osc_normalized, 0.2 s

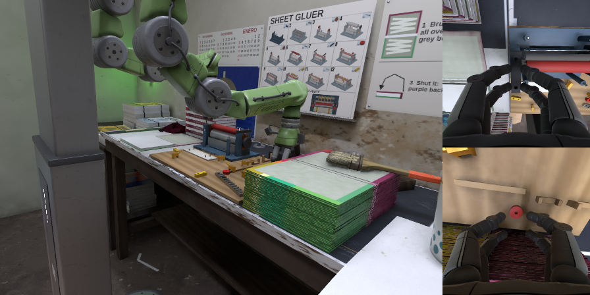R 478 -253 898, 0 0 -100, 99 15 0, 34, tips 19 -25 147, 18 25 147, -18 25 147, -18 -25 146. L 534 242 1015, 2 1 -100, 0 -100 -1, 12, tips 19 13 146, 18 -15 146, -18 -14 146, -18 14 146. Base. Camera -251 -766 1185, 63 74 -25, 77 -64 5

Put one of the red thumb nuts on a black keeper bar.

[0.000, 0.000, 0.000, 0.000, 0.000, 0.000, 0.46, 0.000, 0.000, 0.000, 0.000, 0.000, 0.000, 0.000, 0.000, 0.000, 0.000, 0.000, 0.000, 0.005, 0.001, -0.051, -0.006, -0.005, -0.014, 1.00, 0.000, 0.000, 0.000, 0.000, 0.000, 0.000, 0.000, 0.000, 0.000, 0.000, 0.000, 0.000, 0.000, 0.000, 0.000]
